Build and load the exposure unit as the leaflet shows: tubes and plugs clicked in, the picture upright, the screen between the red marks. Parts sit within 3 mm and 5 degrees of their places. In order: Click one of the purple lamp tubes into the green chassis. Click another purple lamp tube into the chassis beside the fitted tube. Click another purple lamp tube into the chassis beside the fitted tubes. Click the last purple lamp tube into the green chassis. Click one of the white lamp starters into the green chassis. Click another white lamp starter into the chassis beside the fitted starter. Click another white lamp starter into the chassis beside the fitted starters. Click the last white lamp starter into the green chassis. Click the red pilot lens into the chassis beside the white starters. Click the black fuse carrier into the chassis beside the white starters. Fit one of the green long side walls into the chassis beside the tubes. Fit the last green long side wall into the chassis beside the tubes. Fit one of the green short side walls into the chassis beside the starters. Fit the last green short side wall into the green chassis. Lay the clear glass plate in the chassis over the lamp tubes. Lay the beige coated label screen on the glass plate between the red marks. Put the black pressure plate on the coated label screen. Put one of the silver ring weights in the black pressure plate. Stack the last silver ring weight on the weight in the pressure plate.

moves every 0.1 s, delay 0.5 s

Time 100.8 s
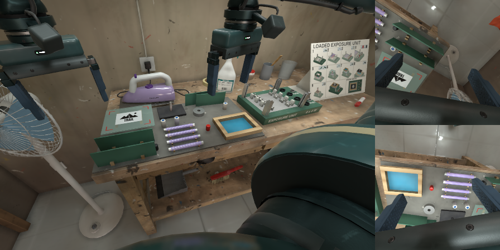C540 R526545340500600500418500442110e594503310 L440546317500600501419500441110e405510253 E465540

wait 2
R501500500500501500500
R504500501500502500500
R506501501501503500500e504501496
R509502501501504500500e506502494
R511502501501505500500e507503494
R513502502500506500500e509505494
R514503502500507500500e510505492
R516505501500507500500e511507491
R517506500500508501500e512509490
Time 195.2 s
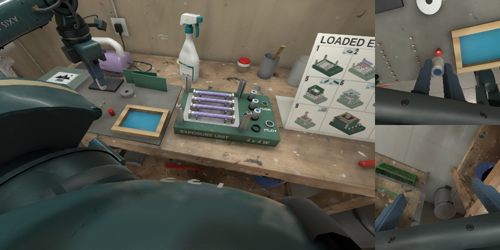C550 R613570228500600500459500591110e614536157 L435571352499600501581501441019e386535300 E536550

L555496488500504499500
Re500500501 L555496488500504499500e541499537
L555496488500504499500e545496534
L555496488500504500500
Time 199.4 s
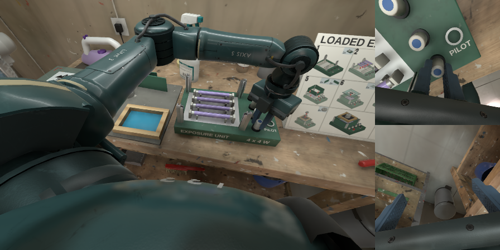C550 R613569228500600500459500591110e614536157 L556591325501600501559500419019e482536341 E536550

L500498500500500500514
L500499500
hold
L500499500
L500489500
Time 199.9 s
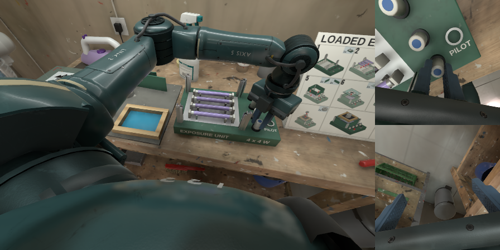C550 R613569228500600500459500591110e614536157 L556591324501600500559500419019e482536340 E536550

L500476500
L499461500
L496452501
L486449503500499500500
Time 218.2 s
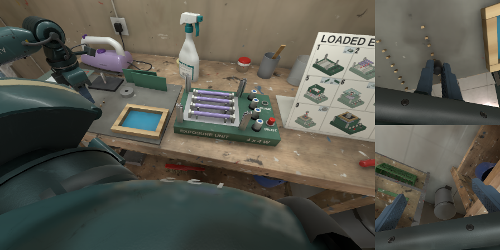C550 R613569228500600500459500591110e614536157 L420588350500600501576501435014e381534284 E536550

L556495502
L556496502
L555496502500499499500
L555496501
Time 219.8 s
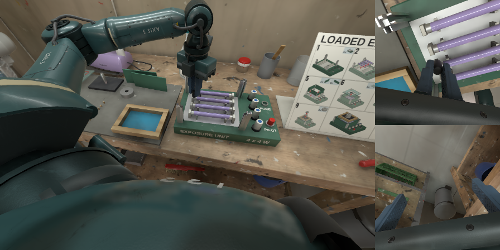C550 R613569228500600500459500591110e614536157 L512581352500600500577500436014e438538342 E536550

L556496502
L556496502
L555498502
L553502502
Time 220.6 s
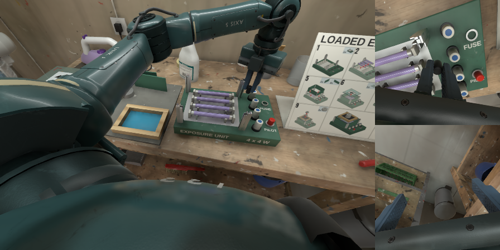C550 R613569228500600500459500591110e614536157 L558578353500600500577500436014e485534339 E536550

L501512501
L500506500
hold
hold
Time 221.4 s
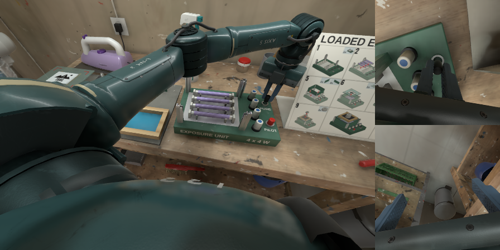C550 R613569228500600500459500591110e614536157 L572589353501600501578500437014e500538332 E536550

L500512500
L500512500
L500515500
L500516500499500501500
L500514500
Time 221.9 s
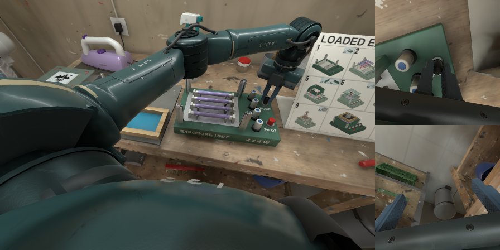C550 R613569228500600500459500591110e614536157 L572591354501600500578500437014e500539331 E536550

L500509500
L500504500
L500501500
L500498500
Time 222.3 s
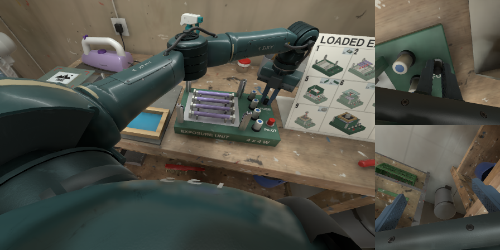C550 R613569228500600500459500591110e614536157 L573593354502600501578499437014e500540332 E536550

L500497500
hold
hold
L500499500500500500514
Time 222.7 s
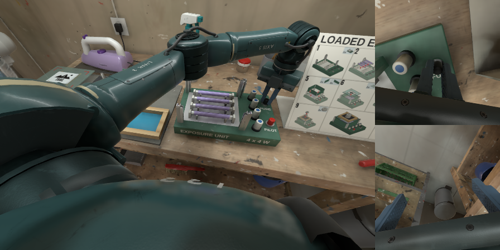C550 R613569228500600500459500591110e614536157 L573592354501600500578499437014e500540331 E536550

L500500500
hold
L500499500
L499489500
L497475500
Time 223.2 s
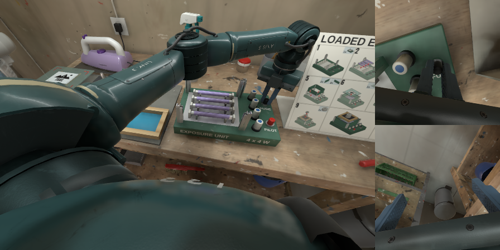C550 R613569228500600500459500591110e614536157 L572592354501600500578499437014e500540331 E536550

L490462500500502500500
L481456501500503500500
L468460502500505500500
L456471502499506501500
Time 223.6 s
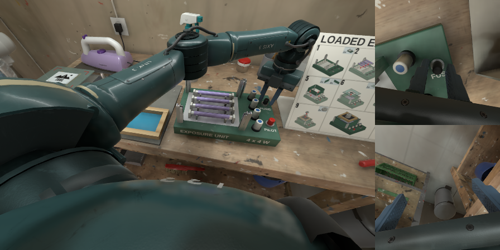C550 R613569228500600500459500591110e614536157 L572591354501600500578499437028e500539331 E536550

L447484502499508501500
L444495502499509500500
L442502502500509500500
L442504501499508501500
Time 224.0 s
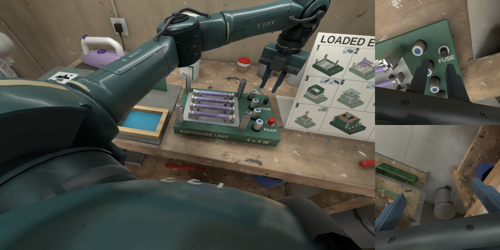C550 R613569228500600500459500591110e614536157 L565574354501600501575500434028e492532336 E536550

L442504501499509501500
L443504502499509501500
L442504502499509501500
L442504502499508500500
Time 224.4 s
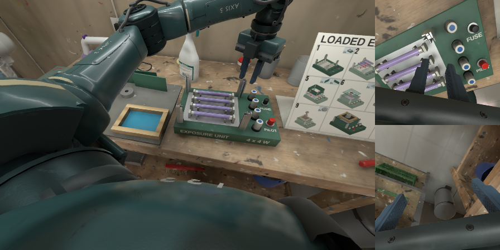C550 R613569228500600500459500591110e614536157 L546570355501600501568500427028e475531342 E536550

L443504502500508500500
L443504502500509501500
L443503501499509501500
L443503501499509500500
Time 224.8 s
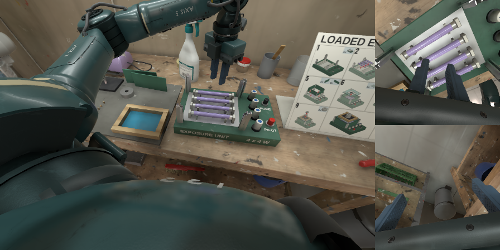C550 R613569228500600500459500591110e614536157 L522571356501600500558500419028e452534344 E536550

L443503502500508500500
L443503502500508500500
L444503502500509501500
L443503502500509501500
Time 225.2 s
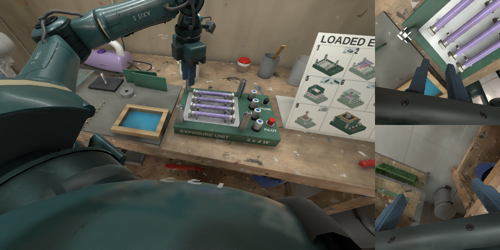C550 R613569228500600500459500591110e614536157 L498573356500600500548500412028e429536340 E536550

L443503502500509501500
L443503502499508500500
L443503502499508500500
L443503502500509500500e477501465
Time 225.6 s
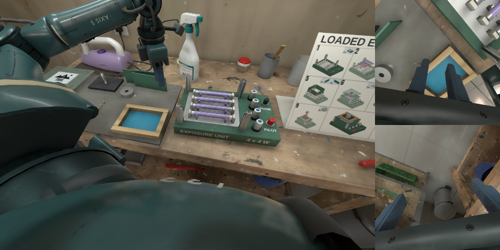C550 R613569228500600500459500591110e614536157 L471574357501600500535500406028e405537325 E536550

L443503502500509501500e480502467
L444503502500509501500e484503469
L444503502500509500500
L443504502500509500500
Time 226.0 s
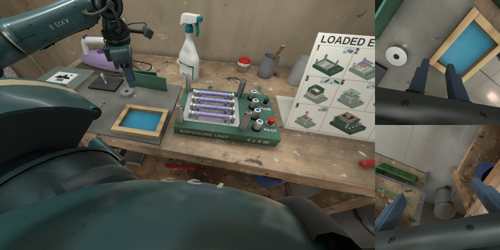C550 R613569228500600500459500591110e614536157 L447575358501600500524500403028e392536309 E536550

L443503502500509500500
L443503502500509501500
L443503502500508501500e495502485
L443503502500508500500e497503489
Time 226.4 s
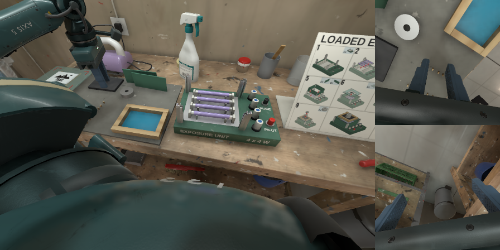C550 R613569228500600500459500591110e614536157 L424577359500600500511500401028e385536296 E536550

L443503503500509500500e498502492
L443503502500509501500
L448502502501509501500
L454502502501507501500
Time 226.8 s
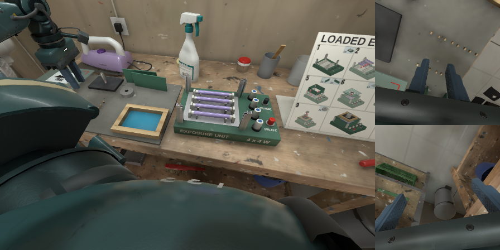C550 R613569228500600500459500591110e614536157 L400578360500600500499500400028e382536288 E536550

L466501502500505501500
L478501502500504500500
L488500501
L494500500
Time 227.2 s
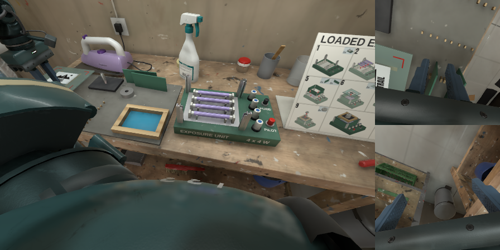C550 R613569228500600500459500591110e614536157 L377579360500600500486500401028e381536286 E536550

L498500501
hold
hold
hold
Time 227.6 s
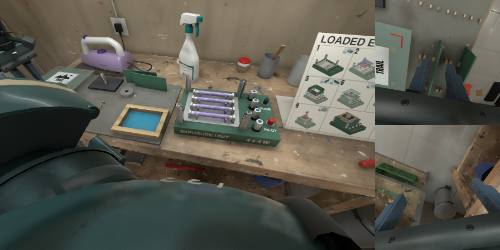C550 R613569228500600500459500591110e614536157 L366580361501600500481500402028e382535288 E536550

L490501501500501500488
L478501504
L464502507e507502521
L459503508
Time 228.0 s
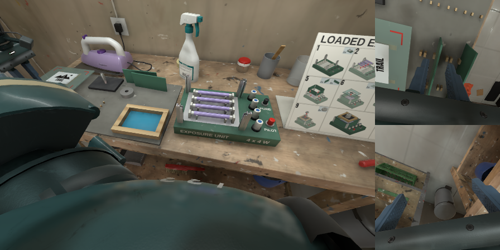C550 R613569228500600500459500591110e614536157 L365580361500600500481500402028e382535288 E536550

L468512506
L482521503
L493524501
L498522500
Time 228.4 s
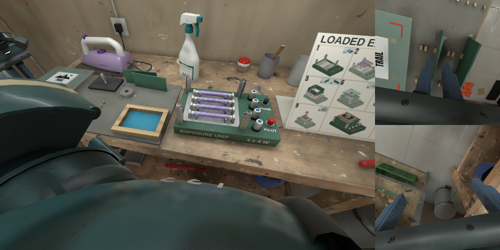C550 R613569228500600500459500591110e614536157 L359580362501600500480500402016e383535290 E536550

L500518500
L500514500
L500508500
hold
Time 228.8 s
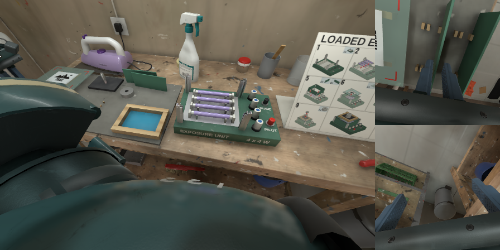C550 R613569228500600500459500591110e614536157 L348586364501600500480500402016e386536299 E536550

hold
L499500500500500500484
hold
L500500500
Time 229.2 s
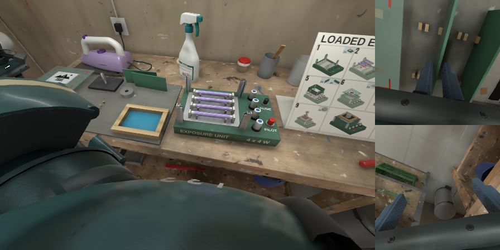C550 R613569228500600500459500591110e614536157 L348593364500600500480500402016e386537299 E536550

hold
hold
hold
hold
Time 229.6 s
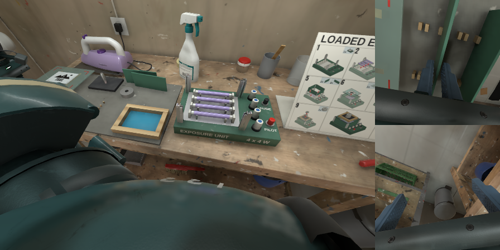C550 R613569228500600500459500591110e614536157 L348593364500600500480500402010e386537299 E536550

hold
L500487500
L502475500
L514468500
L528468501e494499487
L542476501
L551487502500499500500
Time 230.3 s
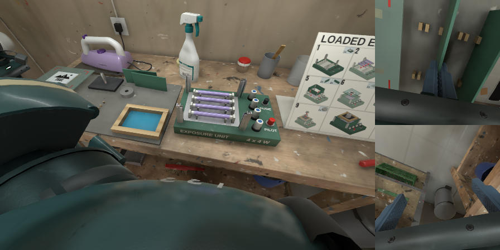C550 R613569228500600500459500591110e614536157 L348593364500600500480500402003e386536299 E536550

L556493502500499500500
L557494502
L556494501500500500500
L556494502e501503504
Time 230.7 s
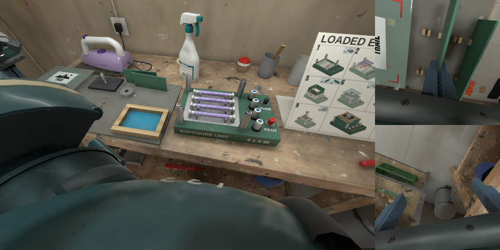C550 R613569228500600500459500591110e614536157 L356580365500600501480501402003e384536294 E536550

L557494502
L557493502500499500500
L556493502
L556493502
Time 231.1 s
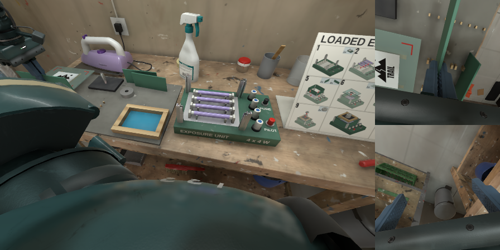C550 R613569228500600500459500591110e614536157 L375577365499600501481501402003e383535291 E536550

L556493502
L556493502500500500500
L556493502
L555493501
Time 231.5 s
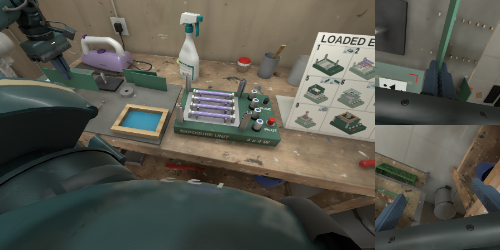C550 R613569228500600500459500591110e614536157 L398574366498600501481501402003e384535293 E536550

L555493502500499500500
L556493502
L556493502
L556493501500500501500
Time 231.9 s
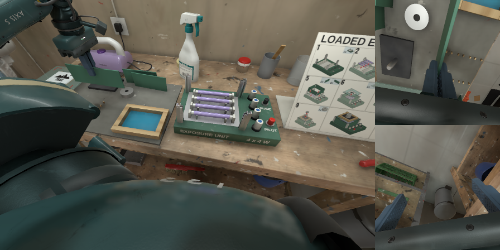C550 R613569228500600500459500591110e614536157 L425571367497600501482501402003e389535305 E536550

Re499500500 L555493502e534497532
L555493502
L556492502
L556493501500499500500
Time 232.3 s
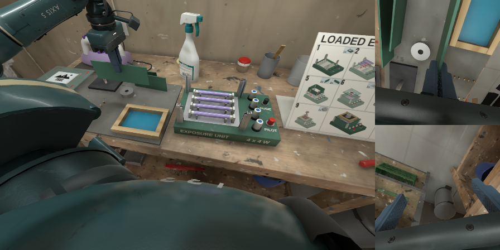C550 R613569228500600500459500591110e614536157 L448568367497600501483500402003e399536319 E536550

L555493502e544490523
L555494502e542481518
L555493502501500500500e543474514
L555492502e547478512
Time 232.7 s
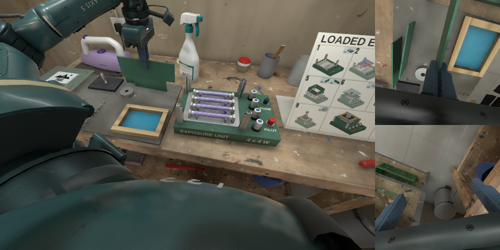C550 R613569228500600500459500591110e614536157 L468566368496600501483500401003e410535329 E536550

L556492502e550481509
L555494501500499500500e550483505
L550495501e547487502
L542498501
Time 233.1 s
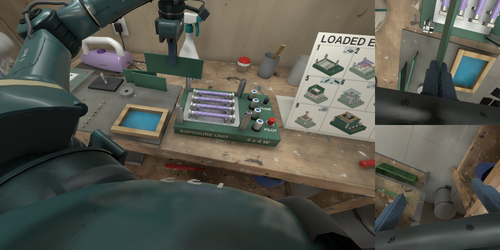C550 R613569228500600500459500591110e614536157 L494563368495600500484500401003e432528340 E536550

L526505501501500500500
L511512501
L501511501500500500500
L500506500
